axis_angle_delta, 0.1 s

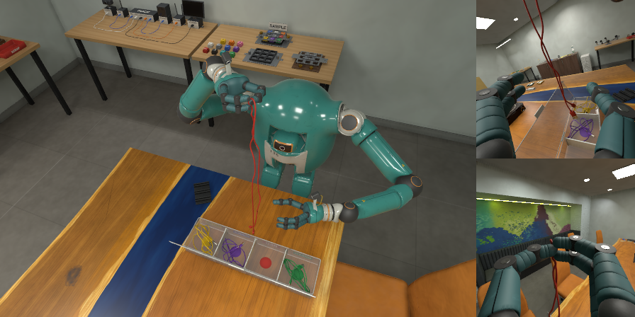R 547 -7 1584, 68 71 16, 72 -69 1, 0, tips 0 -7 130, 12 4 130, -12 4 131. L 517 80 1122, 37 -93 6, -85 -37 -39, 98, tips 0 58 146, 12 -57 147, -12 -57 147. Base. Camera 1058 188 2017, -60 -28 -75, -37 93 -4

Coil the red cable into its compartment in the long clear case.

right position: 0.5 0.1 0.7; rotation: 0.91 -0.41 0.00 0.5; thumb: 0.0 0.8 -0.5; index: 0.0 -0.5 -0.3; middle: 0.0 -0.7 -0.4
left position: 0.2 -0.5 0.3; rotation: -0.41 0.91 -0.07 6.7; gripper: 9.8; thumb: 0.0 0.0 0.0; index: 0.0 0.0 0.0; middle: 0.0 0.0 0.0
base: 0.0 0.0 0.0
